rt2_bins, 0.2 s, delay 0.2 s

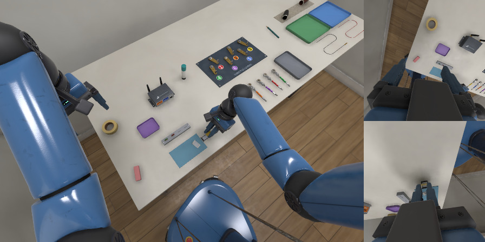R 346 -295 834, 11 41 -91, -97 24 -1, 15. L 594 -18 1100, 0 0 -100, 0 -100 0, 94. Base. Camera 274 -39 1491, 28 -31 -91, -77 -64 -1

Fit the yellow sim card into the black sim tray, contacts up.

0 129 134 126 128 128 128 219 128 128 128 128 128 128 0 128 128 128
